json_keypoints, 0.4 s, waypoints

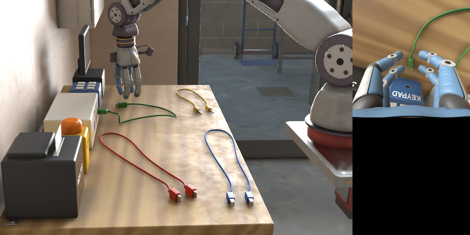R 793 -488 52, -4 -1 -100, -28 96 0, 32, tips 18 -24 147, 18 24 147, -18 24 147, -18 -24 147. Base. Camera 846 1181 536, -12 -94 -32, -99 12 1
{"arm": {"points": [798.2, -486.6, 171.4, 800.1, -513.1, 51.5, 785.5, -463.3, 51.5], "thumb": [18.1, -24.2, 146.9], "index": [18.4, 23.7, 146.6], "middle": [-18.4, 24.2, 146.8], "ring": [-18.4, -23.6, 146.8]}, "base": [0.0, 0.0, 0.000]}

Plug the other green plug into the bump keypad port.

{"arm": {"points": [800.8, -485.6, 171.4, 803.2, -512.3, 51.5, 787.5, -462.7, 51.5], "thumb": [18.1, -24.3, 146.9], "index": [18.4, 23.7, 146.5], "middle": [-18.4, 24.4, 146.7], "ring": [-18.4, -23.7, 146.7]}, "base": [0.2, 0.0, 0.000]}
